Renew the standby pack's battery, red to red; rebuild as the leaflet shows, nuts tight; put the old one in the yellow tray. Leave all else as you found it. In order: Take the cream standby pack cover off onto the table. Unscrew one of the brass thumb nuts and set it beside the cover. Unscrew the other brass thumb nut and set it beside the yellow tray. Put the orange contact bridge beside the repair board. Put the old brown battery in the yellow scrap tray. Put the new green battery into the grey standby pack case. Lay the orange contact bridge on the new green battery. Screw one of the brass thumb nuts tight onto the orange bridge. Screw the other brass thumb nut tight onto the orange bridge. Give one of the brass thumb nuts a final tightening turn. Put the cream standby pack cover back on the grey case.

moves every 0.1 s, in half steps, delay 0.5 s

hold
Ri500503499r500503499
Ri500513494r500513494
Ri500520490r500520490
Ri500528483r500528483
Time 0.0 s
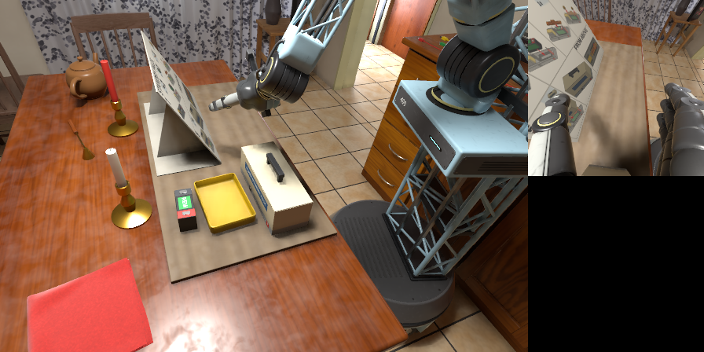C543 R495616458470561573591495542152t500408676i530590678m500590678r470590678e572475427

Ri500522485r500522485
Ri500512491r500512491
Ri500506494r500506494
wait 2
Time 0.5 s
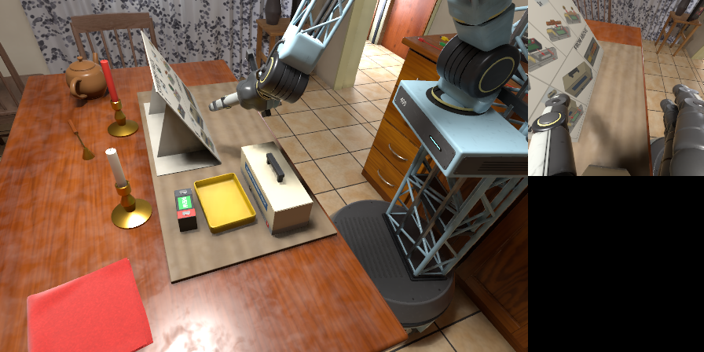C543 R495617458470561573591495542152t500408676i530605671m500590678r470605671e572475427

R502494496494504505500t500504500m500497500
R507486487487512513500t500507500m500493500
R512478477477522525500t500510500m500490500
R514476466465530534500t500510499m500490499
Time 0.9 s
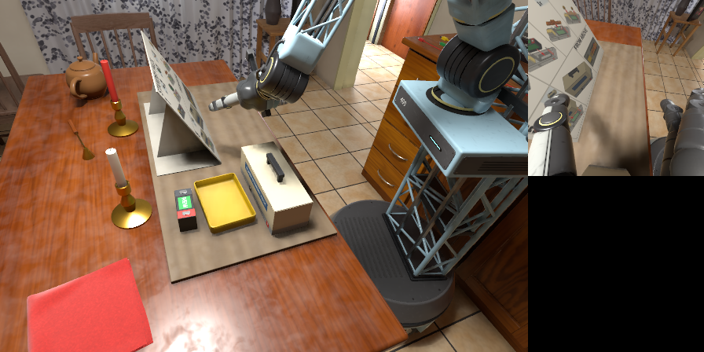C543 R495617458470561573591495542152t500407676i530622660m500590678r470622660e572475427

R516474462458538539500t500510499m500490499
R518472458454544539500t500508500m500490500
R519474456454546537500t500507500m500489500
R519476456453548533500t500506500m500489500
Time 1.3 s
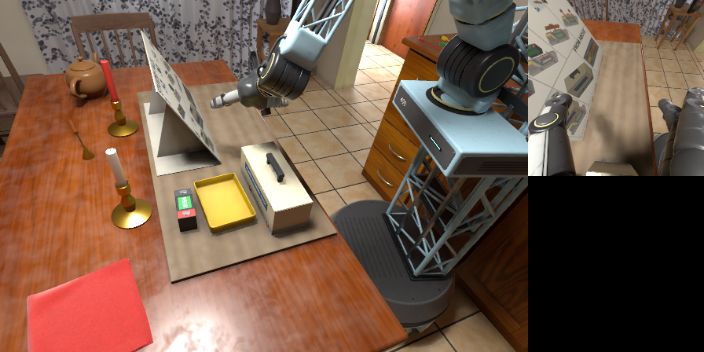C543 R496615456470563571593503537149t500413676i530619662m500585679r470619662e574473427

R520476458453550531500t500507500m500489500
R518478458453552527500t500507500m500489500
R518480458452554523500t500508499m500488500
R518482458454554521500t500508500m500488500
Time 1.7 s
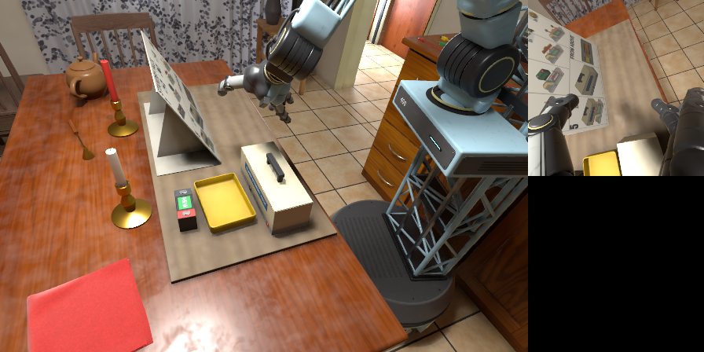C543 R499610448469574560593535505125t500424676i530619662m500572678r470619662e584467431

R518482458454556517500t500509500m500488500
R520486458455558513500t500509500m500489500
R518486458455560511500t500509500m500488500
R518490458456560507500t500509500m500488500
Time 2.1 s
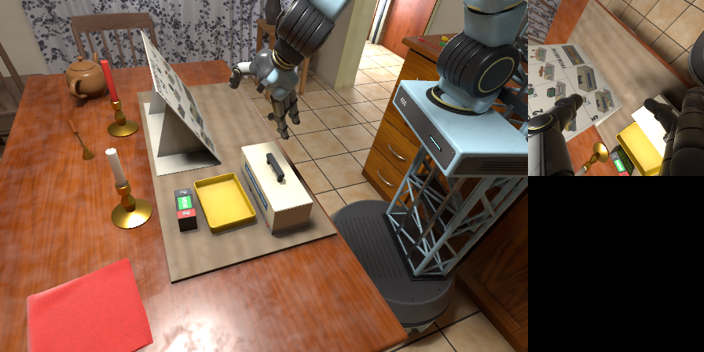C543 R504606439471584545577549459104t500431676i530619662m500558678r470619662e594461434

R518490458458562503500t500509500m500488500
R518494458458562499500t500510500m500488500
R517494456459564496500t500511500m500494500
R518496458461564492500t500512500m500495500
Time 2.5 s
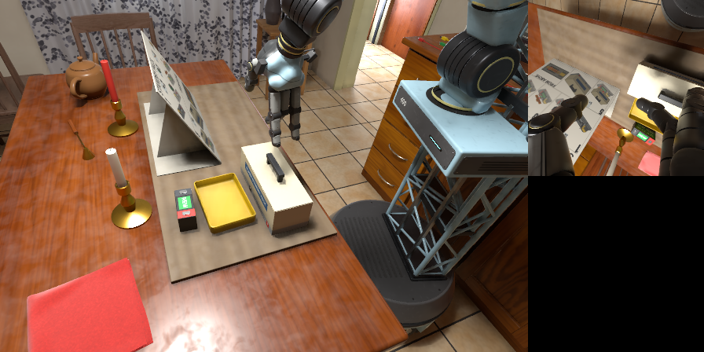C543 R507603430474592528546537419081t500440676i530619662m500544678r470619662e602458438

R516498458462564488500t500512500m500496500
R516502460464564486500t500512500
R516506464466564482500t500512500
R515514468467564477500t500505499i500505495m500493498r500505496
